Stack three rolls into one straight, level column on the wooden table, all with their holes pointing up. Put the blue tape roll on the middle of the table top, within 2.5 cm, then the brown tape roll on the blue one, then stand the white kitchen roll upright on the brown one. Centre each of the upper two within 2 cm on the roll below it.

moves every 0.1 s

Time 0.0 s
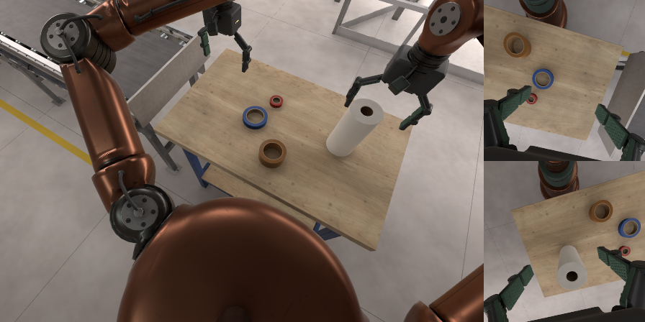C565 R591621341500600500414500551138e625570263 L487631405500600500414500551138e415580354

hold
L503506498501500500500
L507517497502500499500
L514531495504499498500
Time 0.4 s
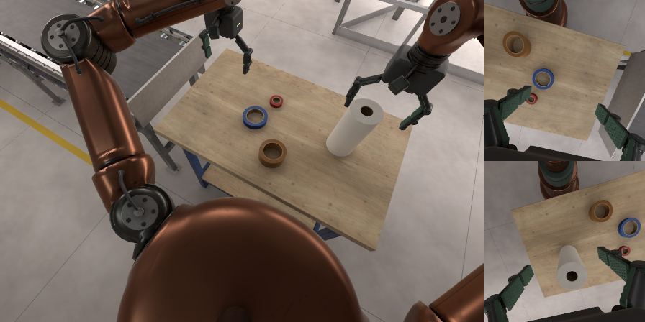C565 R591621341500600500414500551138e625570263 L488634404501600501414500551138e414580354

R500500499 L520544494506498497500
L524554492508498496500
L527561490509498494500
L529564489510498494500e495520503
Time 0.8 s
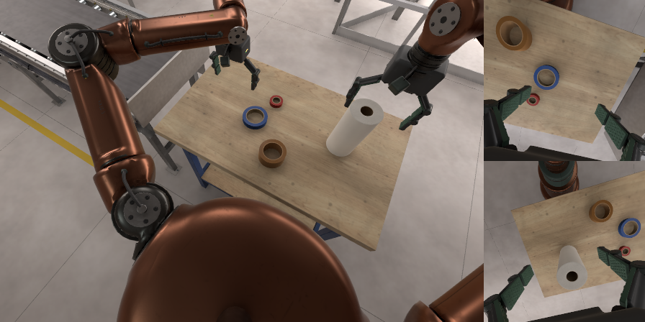C565 R591621341500600500414500551138e625570263 L496651402505599510413499549138e413586355

L530565489511498493500
L530565489511498493500
L530565490511498493500
L528562490510498494500
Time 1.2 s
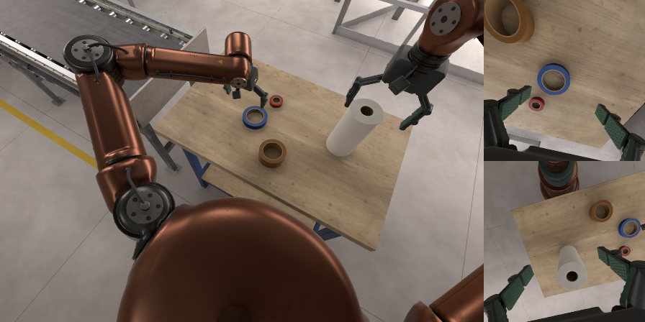C565 R590621341500600500414500551138e625570263 L506673398511597522411499546138e414594357

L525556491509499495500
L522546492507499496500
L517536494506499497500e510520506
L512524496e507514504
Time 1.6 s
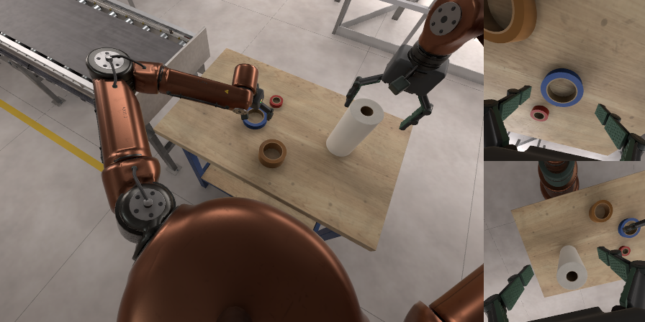C565 R591621341500600500414500551138e625571263 L513688396514595530410499545138e417604360

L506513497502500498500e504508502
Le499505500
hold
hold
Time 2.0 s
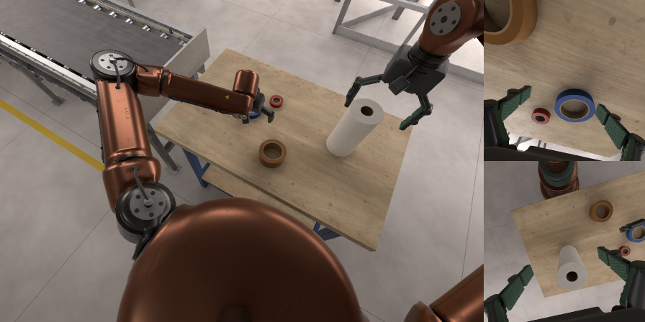C565 R590621341500600500414500551138e625570263 L514690395515594530411500545138e418605360

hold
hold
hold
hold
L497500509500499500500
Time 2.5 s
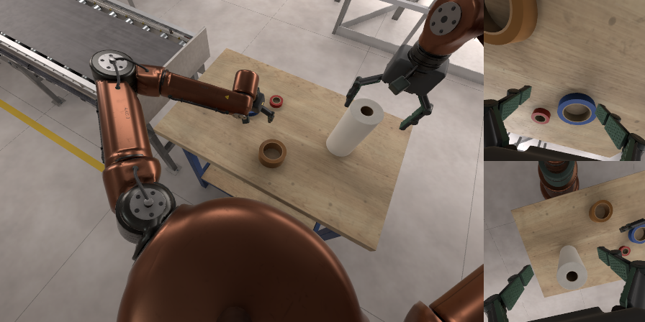C565 R590621341500600500414500551138e625570263 L514690395515594530411500545138e418605360

L494500519500497500500
L491500529500496500500
L491499533500495500500
L491499531500496500500
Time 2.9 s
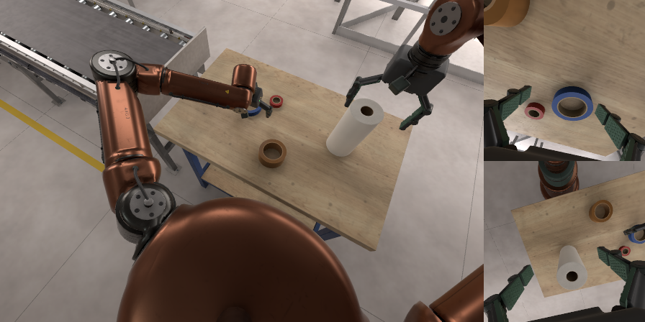C565 R590621341500600500414500551138e625570263 L511690403514594531409500542138e418606360

L493499526501496500500
L495499517
hold
hold
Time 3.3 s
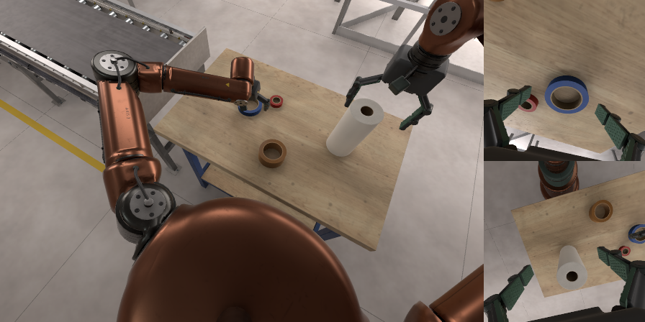C565 R590621341500600500414500551138e625570263 L509690410513594532408500538138e419606360

L500500500500500500500
hold
hold
hold
L498499506
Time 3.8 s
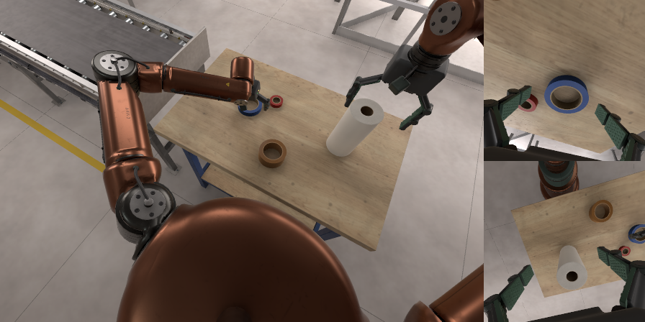C565 R590621341500600500414500551138e625570263 L509690410513594532408500538138e419606360

L497499511500499500500
L497499511
hold
hold
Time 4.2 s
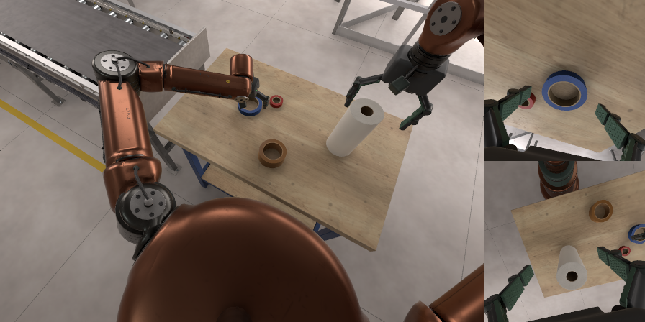C565 R590621341500600500414500551138e625570263 L509690413513594532407500538138e419606361

hold
L500500500
hold
L500505502e503499501
L501513504
L503519507
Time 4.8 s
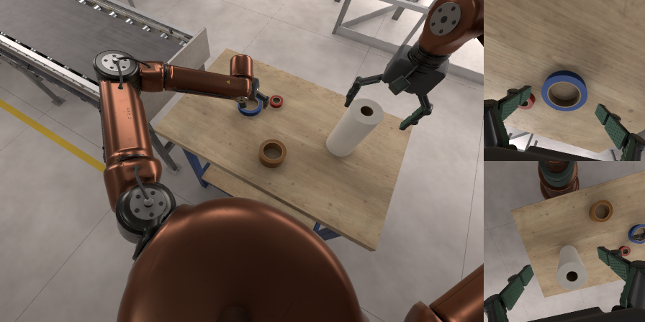C565 R591621341500600500414500551138e625570263 L509692414513594532407500538138e420606361

L503522507
L502519507500500500460
L502514504500500500460
L501508502501500500460
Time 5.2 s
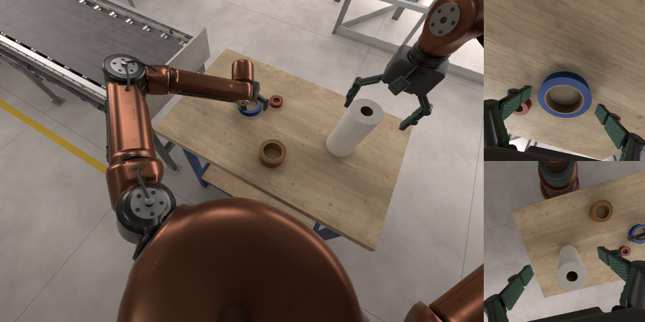C565 R591621341500600500414500551138e625571263 L510698416513594531407500537135e422610362

L501503500501500500461
L500501500
hold
hold
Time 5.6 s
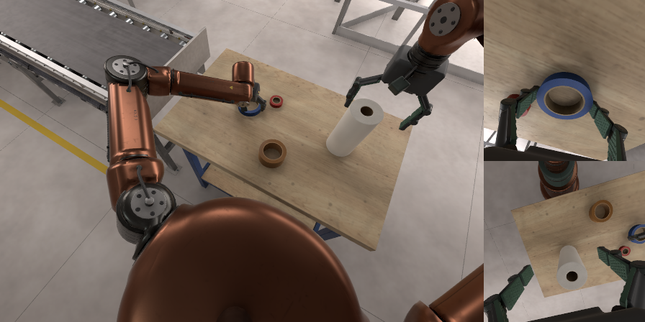C565 R591621341500600500414500551138e625571263 L510699416513594532407500538111e423611362

hold
hold
L500490500
L500481500
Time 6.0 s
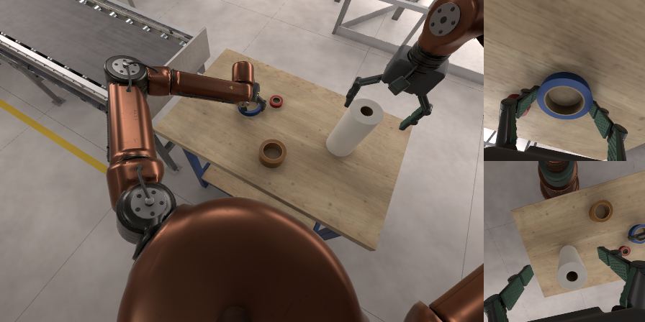C565 R591621341500600500414500551138e625571263 L510699416513594532407500537111e422611362

L501471500
L500470499
L500477499
hold
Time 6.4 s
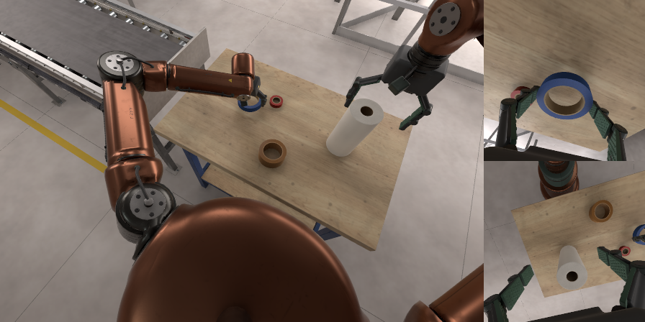C565 R591621341500600500414500551138e625571263 L510690417513594532407500537111e421607362

hold
hold
L508500494500501500500
L518500487500503500500e512498504
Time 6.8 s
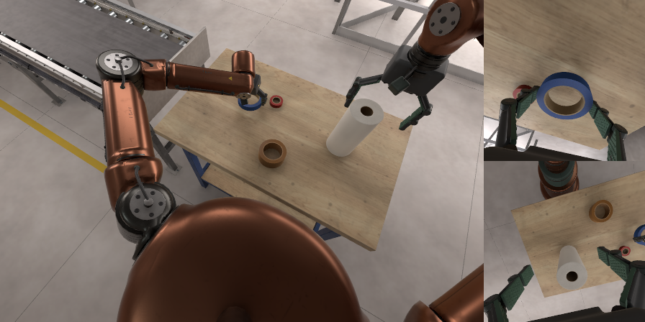C565 R591621341500600500414500551138e625571263 L510689416513594532407500538111e421606361

L531501477500506500500
L540501471500509500500
L547501466500512500500
L552502462499513500500
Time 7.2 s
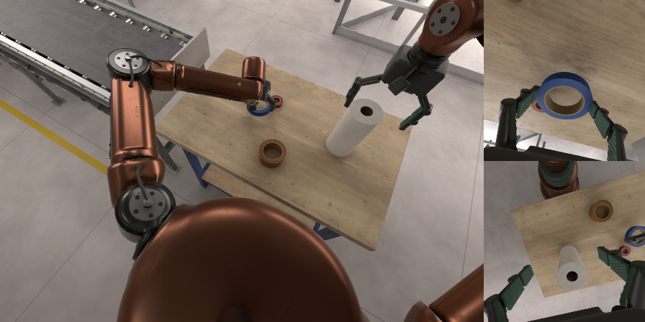C565 R591621341500600500414500551138e625571263 L522690408515594531411500545111e428607364

L555502461500514500500
L555502461500514500500e536506507
L550506464500513500500e537507506
L543510468500510499500e532508504
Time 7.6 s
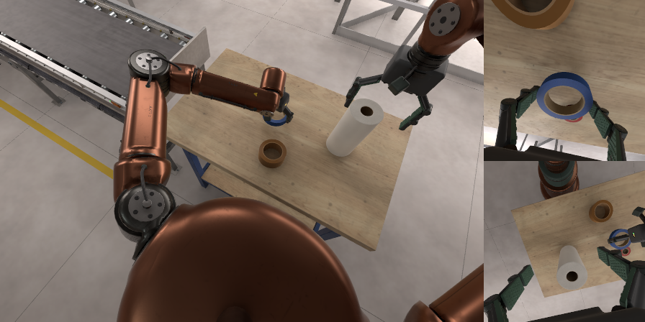C565 R590621341500600500414500551138e625571263 L539691395519594528419499559111e440609366

L530517477499506499500
L519519486500503499500
L508519494
L503516497
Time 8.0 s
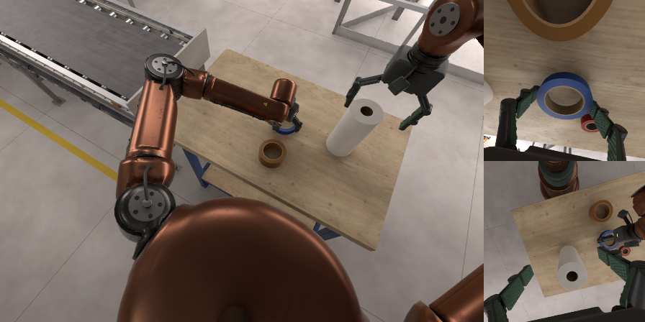C565 R591621341500600500414500551138e625571263 L548697389521594526422500563111e447614367

L500510499
hold
hold
hold
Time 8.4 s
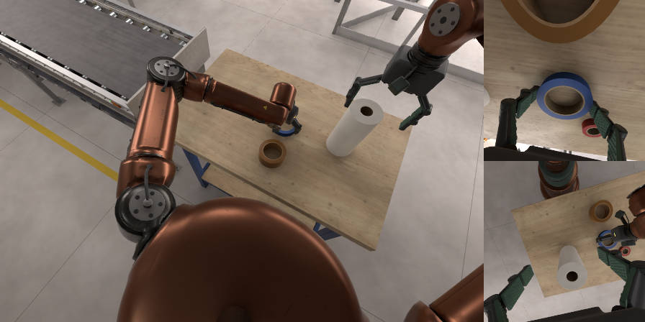C565 R591621341500600500414500551138e625571263 L548699389521594527422500563111e447615367

hold
L500500500500500500527
hold
L500499499
L499496499
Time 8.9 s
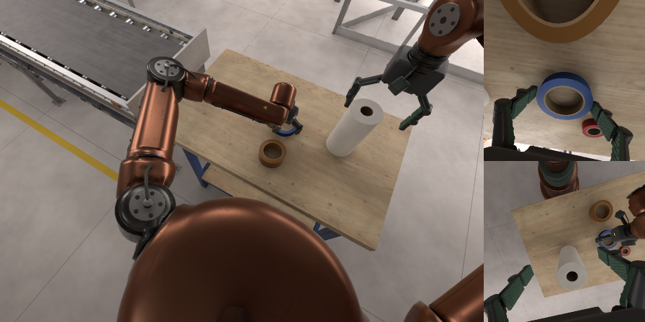C565 R591621341500600500414500551138e625571263 L548700389521594527422500563124e447615366

L497489496
L495481492
L490473482498501501500
L485470470497502503500
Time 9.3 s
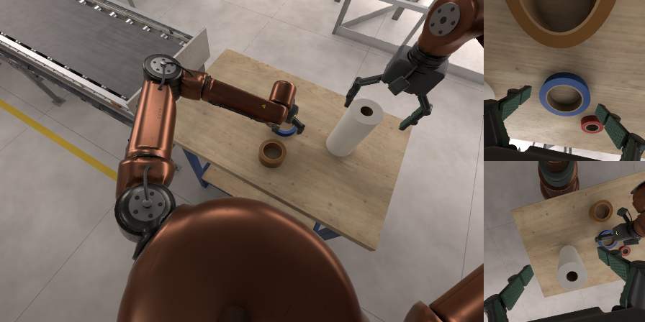C565 R591621341500600500414500551138e625571263 L546695387522594526423500563138e445613366

L479474457495503504500e486477499
L476482446494504505500
L474488441493505506500
L473492440493505506500
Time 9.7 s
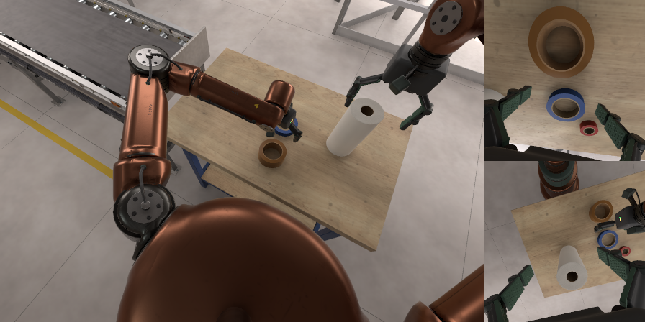C565 R590620341500600500414500551138e625570263 L539687371518596520425500566138e439606366

L476493444494505506500
L479495451495504505500
L484496461496503504500
L487497470496502503500e498494499
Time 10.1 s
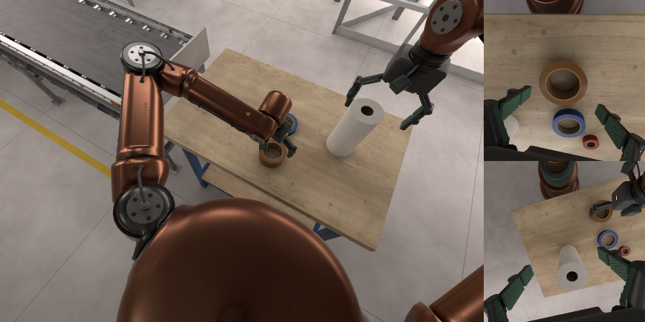C565 R590620341500600500414500551138e625570263 L532684354514598515429500570138e437603365

L492498482e500494499
hold
hold
hold
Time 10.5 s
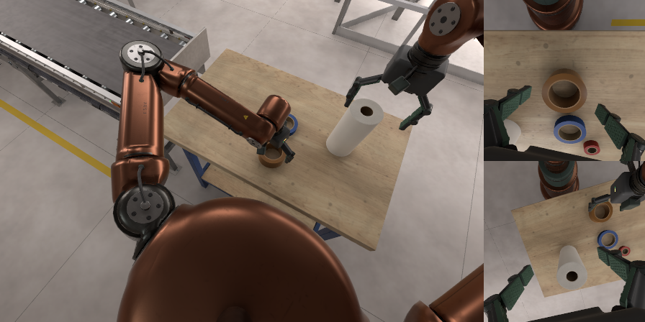C565 R591621341500600500414500551138e625571263 L530685350513598512429500571138e437603365

hold
hold
L501512500
L502525502
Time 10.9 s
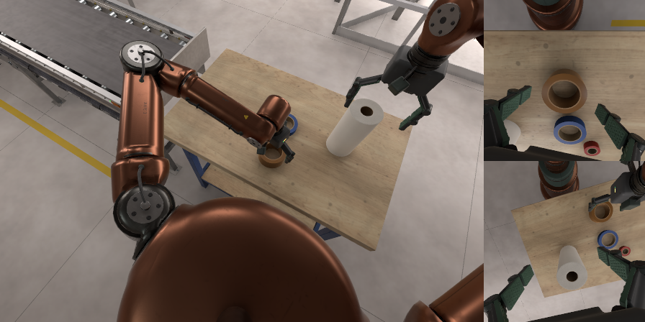C565 R591621341500600500414500551138e625571263 L530685350513598512429500571138e437603365

L503534503
L504532504500500500460
L503523502500500500460
L502513501501500500460
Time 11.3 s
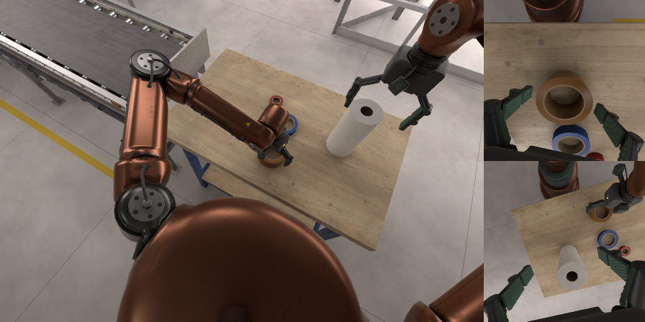C565 R591621341500600500414500551138e625571263 L531696351512599512429500571131e439610366

L501506500501500500463
hold
hold
hold
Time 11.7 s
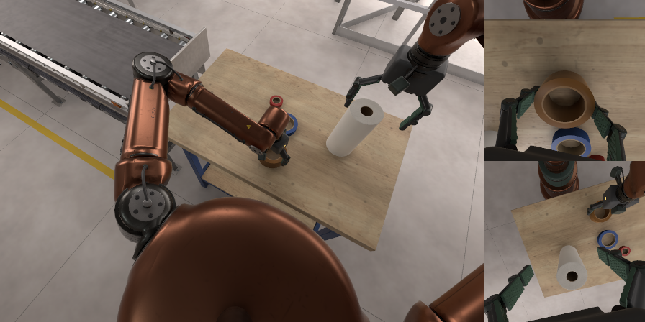C565 R591621341500600500414500551138e625571263 L532697352512599512429500571110e439611366

L500489500500500500490
L500478500500500500490
L500466500500500500490
L500464499
